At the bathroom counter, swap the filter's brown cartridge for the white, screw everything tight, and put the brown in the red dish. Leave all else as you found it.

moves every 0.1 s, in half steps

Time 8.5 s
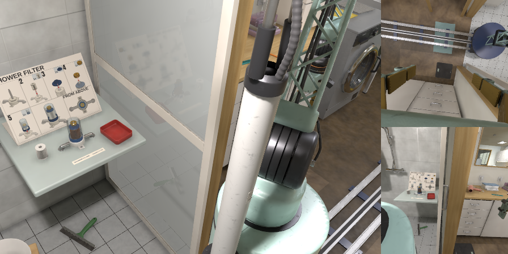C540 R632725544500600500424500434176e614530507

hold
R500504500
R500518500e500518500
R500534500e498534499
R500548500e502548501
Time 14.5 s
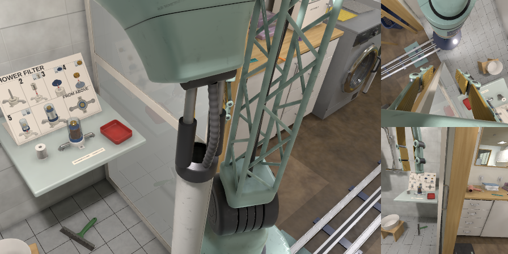C540 R523666455504600501401504489078e541498374

R416508494498500508500
R412512501498508508500
R407516505497516510500
R400520514499524511500
R392526524500528509500
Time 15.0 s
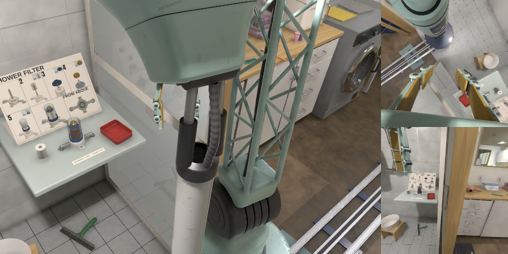C540 R499670456503600501400503503078e537498385

R388534535498532508500
R381538547498536508500
R384542558498540508500
R389544566500542507500
R395548576502546508500
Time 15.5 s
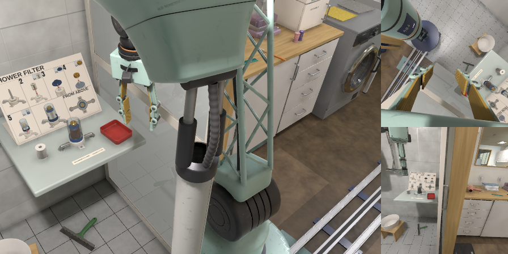C540 R470681470503600499408503538078e515503410

R398550582502550508500
R403550585503552506500
R405550586503552506500
R405550586503554506500
R406550589504554505500
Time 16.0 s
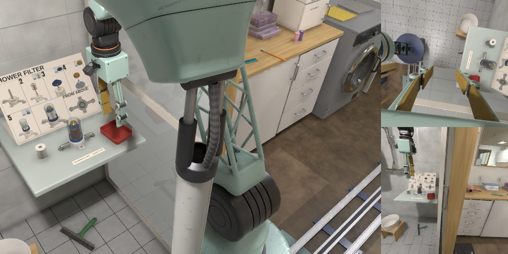C540 R445694492502600498437503577078e493516435

R406550589504554505500
R407550587506554506500
R407552587506554506500
R405552586505554503500
R405552586505554503500
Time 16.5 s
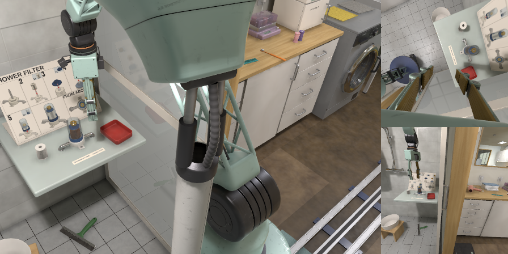C540 R421706515502600498482503598078e474534454

R404552588507556504500
R406552589506556506500
R407554587506554506500
R411552583507554504500
R418550575507556504500
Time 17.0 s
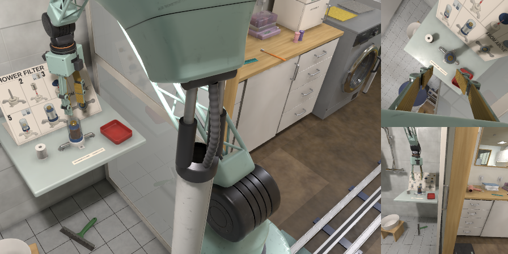C540 R397719537502600498533501594078e457557470

R437542558507556504500
R456530541506552506500
R476514521506532506500
R491506508504512505500
hold
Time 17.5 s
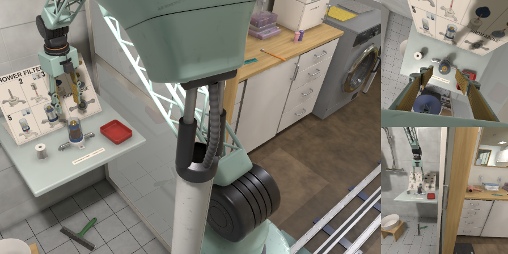C540 R389725544501600499560500580078e451567476

hold
hold
hold
hold
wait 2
R506526497
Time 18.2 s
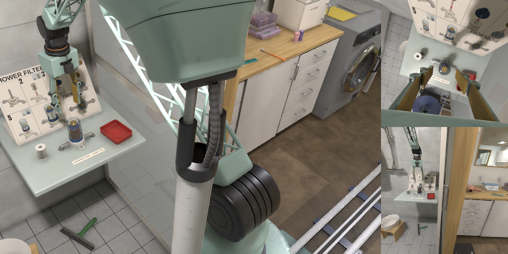C540 R389725544500600500560500580078e451567475

R510556494
R512578495500502500500
R510578494
R507570495
R504564498
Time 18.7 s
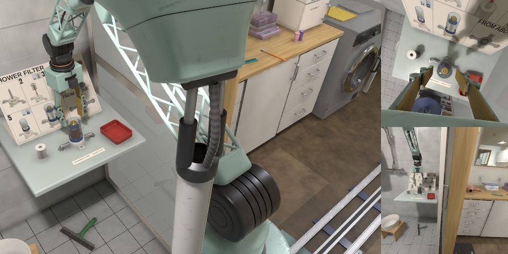C540 R391742542500600500560500580078e448575480

R500548500
R500532500
R500516500
hold
hold
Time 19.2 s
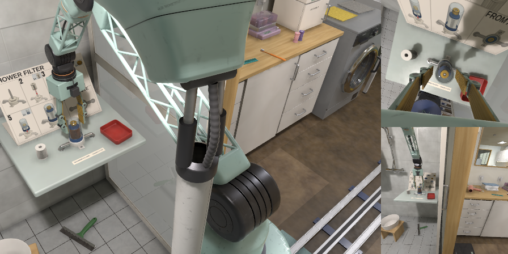C540 R391750542500600500560500580078e446580482

R499498502500500500460
R499500502500500500460
R500500500500500500460
hold
R500500500500500500460
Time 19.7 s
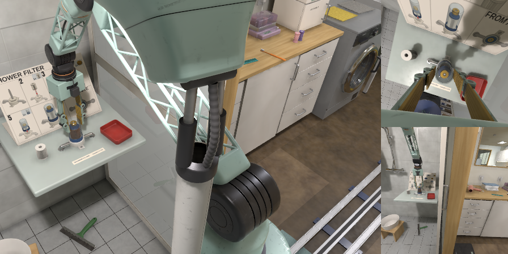C540 R391750543500600500560500580057e446580482

R500500500500500500460
R500500500500500500490
R500500500500500500490
R500500500500500500490
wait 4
R500500500500466500500
R500500500500430500500
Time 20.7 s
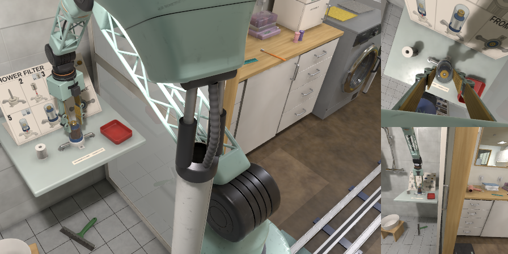C540 R391750543500600500547500589056e446580482

R500500500500414500500
R500500500500414500500
R500500500500416500500
R500500500500418500500
R500500500500416500500
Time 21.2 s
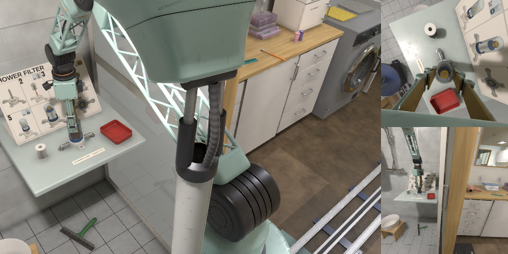C540 R391750542500600500470500595056e446580482

R500500500500416500500
R500500500500418500500
R499500502500418500500
R499500502500416500500
R499500502500416500500
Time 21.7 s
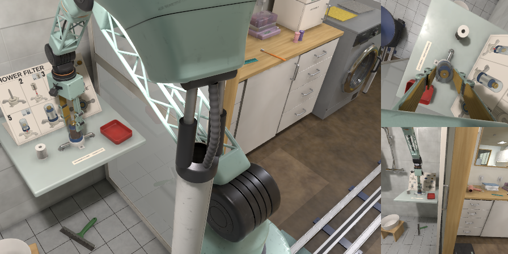C540 R392750542500600500411500546056e446580482

R499500502500418500500
R499500502500418500500
R499500502500416500500
R499500502500416500500
R499500502500418500500
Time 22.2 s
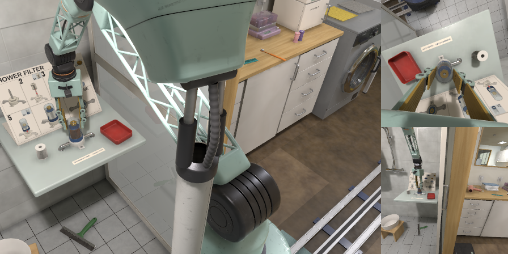C540 R392750542500600500402500478056e446580482

R499500502500418500500
R497500501500416500500
R497500501500416500500
R497500501500418500500
R499498502500416500500
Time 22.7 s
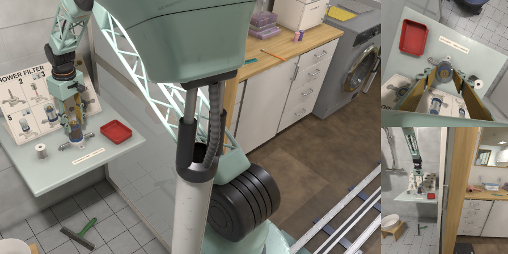C540 R392750542500600500452500412056e446580482

R497498501500416500500
R497498501500416500500
R497498501500416500500
R497498501499418502500
R497498501499418502500
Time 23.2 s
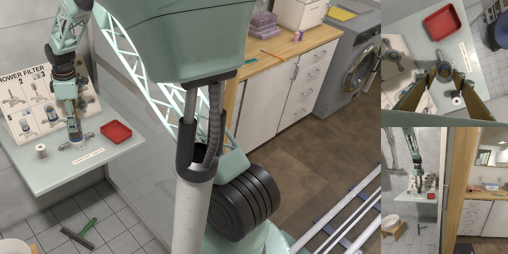C540 R392750543500600500528500404056e446580482

R497498501500418500500
R497498501500416500500
R497498501500416500500
R498498499500416500500
R498498499500418500500
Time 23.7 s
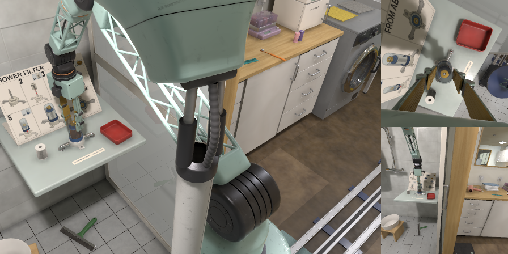C540 R392749543500600500584500445056e446580482

R498498499500418500500
R498498499500416500500
R498498499500416500500
R498498499500416500500
R498498499500418500500
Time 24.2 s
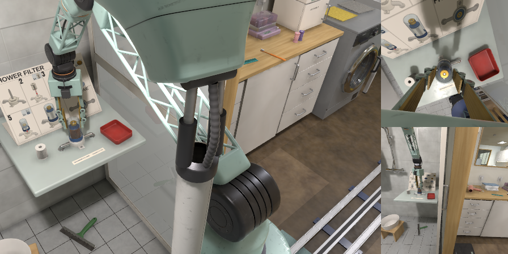C540 R392749543500600500598500520056e446579482

R498498499500428500511
R498498499500458500500
hold
hold
R500500500500512500500
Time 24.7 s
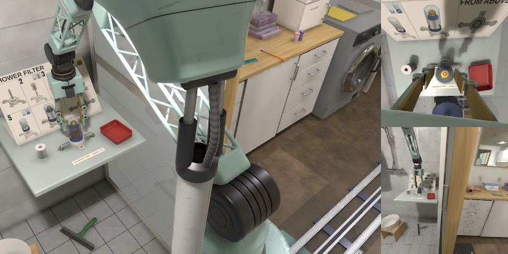C540 R391749542500600500586500551068e446579482

R500500500500542500500
R500500500500570500500
R500500500500584500500
R500500500500584500500
R500500500500584500500
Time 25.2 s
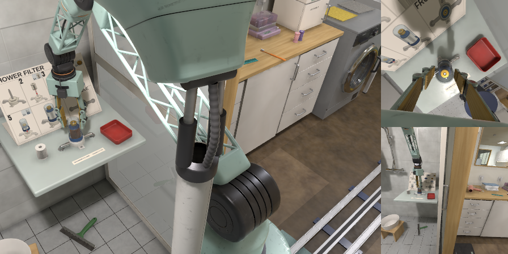C540 R391749542500600500600500495068e446579482

R500500500500584500500
R500500500500584500500
R500500500500584500500
R500500500500582500500
R500500500500582500500
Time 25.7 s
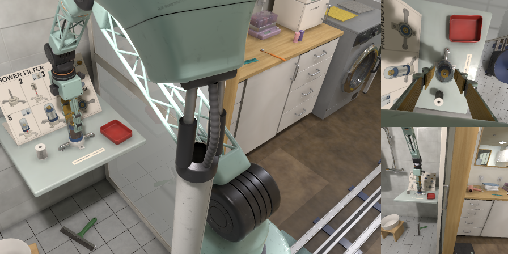C540 R391749542500600500561500421068e446579482

R500500500500582500500
R500500500500584500500
R500500500500584500500
R500500500500584500500
R500500500500584500500
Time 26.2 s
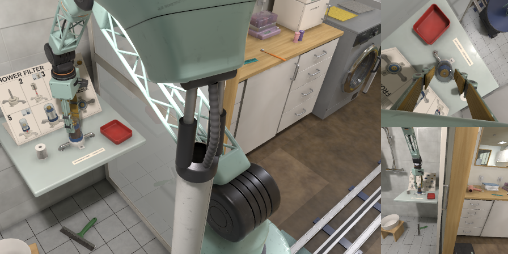C540 R391749542500600500487500401068e446579482

R500500500500582500500
R500500500500582500500
R500500500500582500500
R500500500500584500500
R500500500500584500500
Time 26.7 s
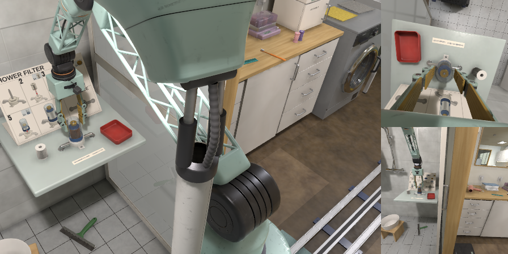C540 R391749542500600500421500438068e446579482

R500500500500584500500
R500500500500582500500
R500500500500582500500
R500500500500574500500
R500500500500542500500
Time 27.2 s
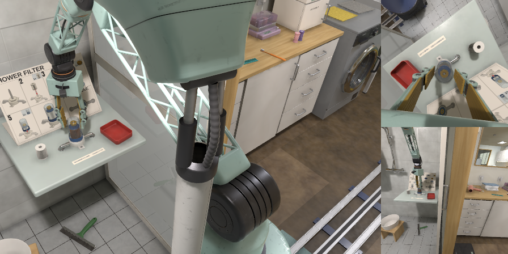C540 R391749542500600500400500506068e446579482

hold
R500500500500500500500
R500500500500500500460
R500500500500500500460
R500500500500500500460
R500500500500500500460
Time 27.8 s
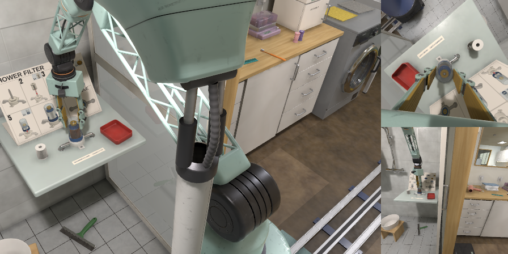C540 R392749542500600500400500507057e446579482

R499500502500498500490
R499500502500498500490
R499500502500500500490
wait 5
R499500502500466500500
R499500502500430500500
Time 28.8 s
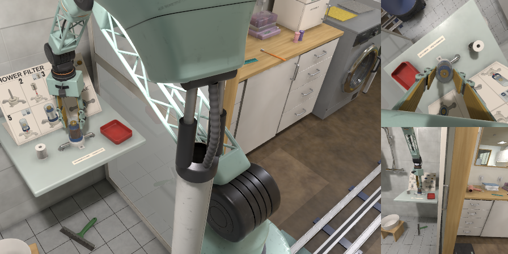C540 R392749542500600500400500504057e446580482

R499500502500416500500
R497500501500416500500
R497500501500416500500
R499500502499416502500
R499500502499414502500
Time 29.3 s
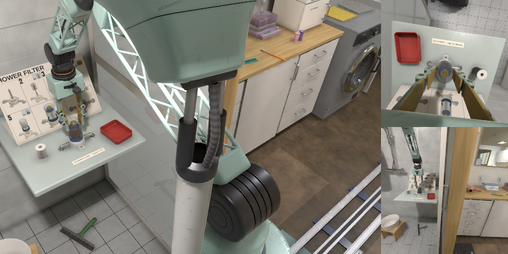C540 R392749543500600500430500428057e446579482

R499500502500414500500
R497500501499416502500
R497500501499416502500
R497500501500416500500
R497500501500416500500
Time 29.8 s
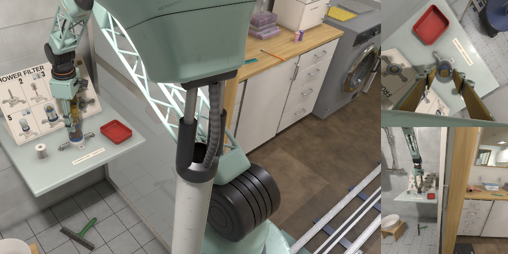C540 R392749542500600500501500400057e446579482

R499500502500416500500
R499500502500414500500
R497500501500414500500
R497500501500414500500
R497502501500416500500
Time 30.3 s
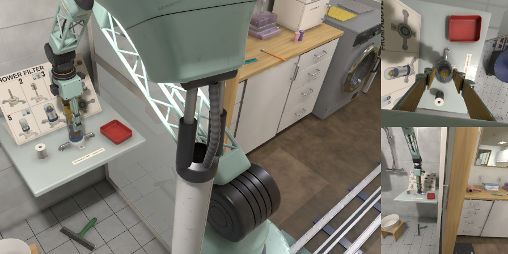C540 R392749543500600500572500430057e446579482

R497502501500416500500
R497502501500414500500
R497502501500414500500
R497502501500416500500
R497502501500416500500
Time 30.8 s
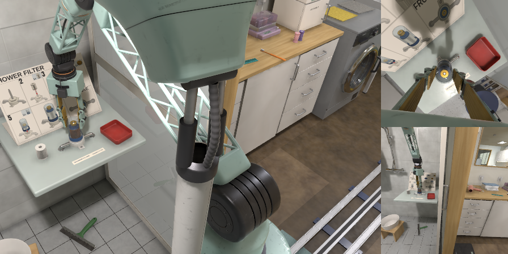C540 R392749543500600500600500501057e446579482

R498502499500416500500
R498502499500420500511
R498502499500450500500
R498502499500482500500
hold
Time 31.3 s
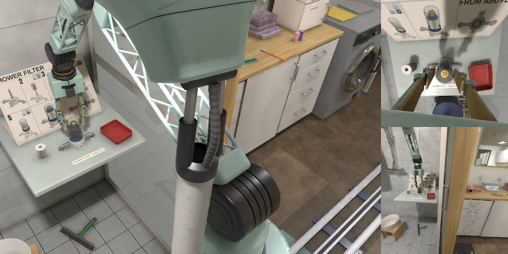C540 R391749542500600500586500552068e446579482

R501500503500506500500
R501500503500534500500
R500500500500566500500
R501500498500582500500
R500498500500584500500
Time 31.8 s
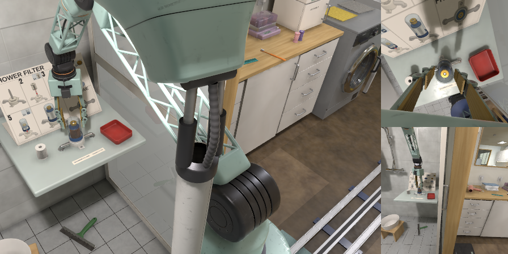C540 R391749542500600500599500514068e446579482

R500500500500584500500
R500500500500584500500
R500500500500584500500
R500500500500584500500
R500500500500582500500
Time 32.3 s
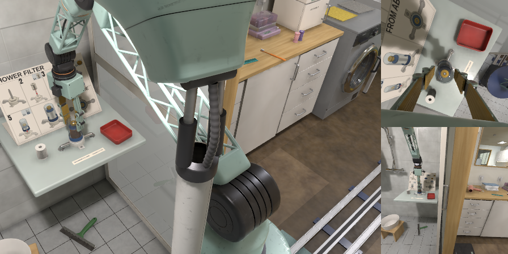C540 R391749543500600500584500446068e446579482

R500500500500582500500
R500500500500584500500
R500500500500584500500
R500500500500582500500
R500500500498582499500
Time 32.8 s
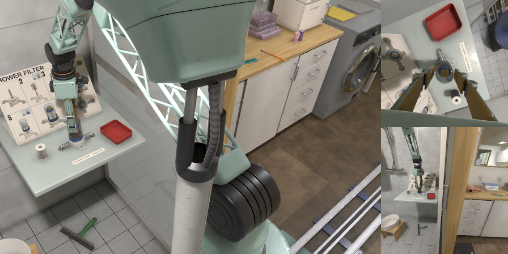C540 R391749543500600500514501401068e446579482

R500500500498584499500
R500500500500584500500
R500500500500584500500
R500500500500584500500
R500500500500582500500
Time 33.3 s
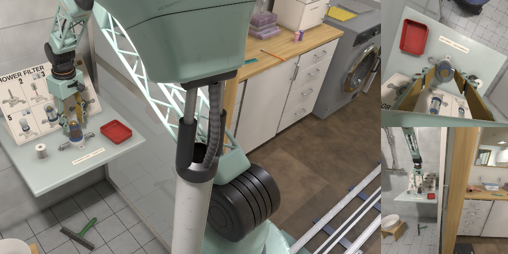C540 R391749543500600500440500420068e446579482

R500500500500582500500
R500500500500584500500
R500502500500584500500
R500500500500582500500
R500498500500578500500
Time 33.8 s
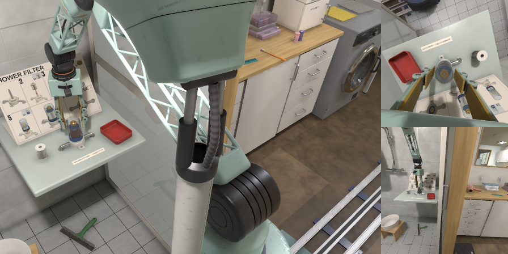C540 R391749543500600500401500485068e446579482

R500500500500548500500
R500500500500516500500
hold
R500500500500500500460
R500500500500500500460
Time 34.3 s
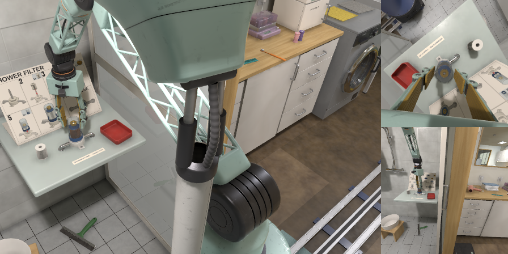C540 R391749543500600500400500507068e446579482

R500500500500500500460
R500500500500500500460
R498500499500500500490
R498500499500500500490
R498500499500500500490
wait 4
R498500499500464500500
